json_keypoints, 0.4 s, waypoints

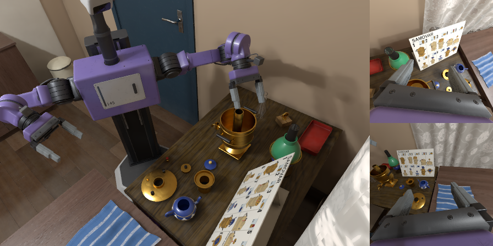R 452 -193 434, 59 64 -49, 75 -65 6, 94. L 473 438 419, 66 -4 -75, 1 -100 6, 87. Base. Camera 1038 56 1024, -67 16 -73, 31 95 -7
{"right": {"points": [380.5, -269.3, 493.0, 408.6, -155.3, 430.9, 494.6, -229.8, 437.7]}, "left": {"points": [394.7, 442.7, 509.0, 474.3, 384.8, 421.9, 472.7, 491.6, 415.2]}, "base": [0.0, 0.0, 0.000]}

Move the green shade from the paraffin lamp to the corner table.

{"right": {"points": [380.3, -269.3, 493.3, 408.5, -155.3, 431.2, 494.5, -229.8, 437.9]}, "left": {"points": [448.5, 509.5, 451.2, 523.0, 484.5, 346.7, 476.0, 577.2, 342.7]}}
